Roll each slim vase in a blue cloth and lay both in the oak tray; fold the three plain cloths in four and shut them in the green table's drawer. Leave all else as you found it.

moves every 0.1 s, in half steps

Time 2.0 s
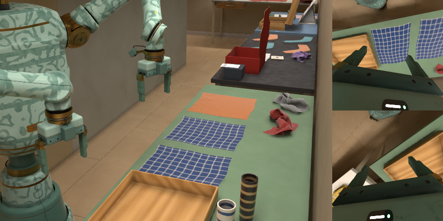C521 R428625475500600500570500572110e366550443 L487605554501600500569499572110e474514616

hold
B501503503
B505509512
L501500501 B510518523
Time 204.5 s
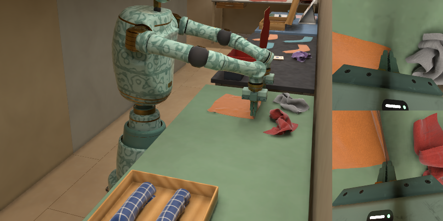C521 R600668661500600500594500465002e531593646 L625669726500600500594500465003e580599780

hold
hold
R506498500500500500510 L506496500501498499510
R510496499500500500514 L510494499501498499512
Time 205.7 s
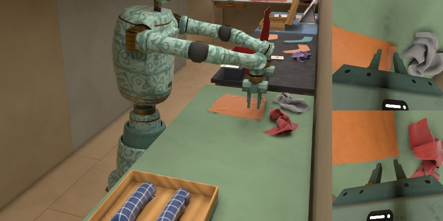C521 R598658662500600500594500465043e531587643 L624659727500600500594500465043e581594783

R455490520 L459492518
R451494524500500500505 L455496520500500500504e506488545
R455502523 L459500518
R459506521501500501504 L465506516501500501505
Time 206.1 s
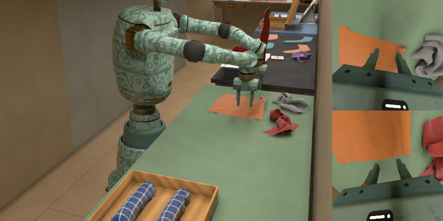C521 R589658667501600500594499465052e526585636 L615658730501600500594499466053e582592792

R462512518 L469514514
R465516518501500501504 L470516513499500501504
R469516517 L475514511
R475512514 L477512509
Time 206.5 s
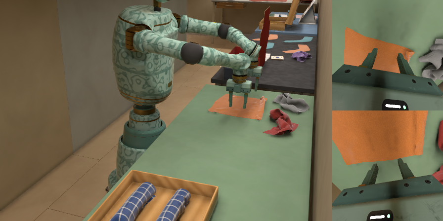C521 R582661671500600500594500465056e523586633 L610662733500600500594499466056e582593798

R486506506 L487508504
R496502501
hold
hold
R500508503500502500500 L504508499500504500500
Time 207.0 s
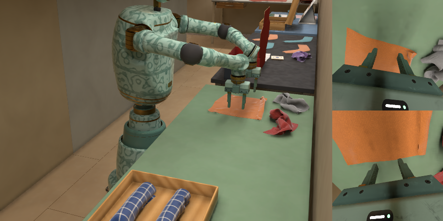C521 R581662671500600500594500465056e523587632 L609663733500600500594500466056e582594798

R501518504500506500497 L511518497500508500497
R503526503500510500500 L518524496500510500500
R503526503500512500500 L520526494500512500500
R501524504499510499500 L516524496501510499500
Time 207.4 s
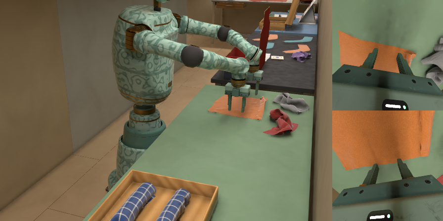C521 R581667672500600500591500459053e524590634 L612668732500600500591500459053e582597795

R501520504499508499500 L513518496501508499500
L507510499
L503502500499502499500
hold
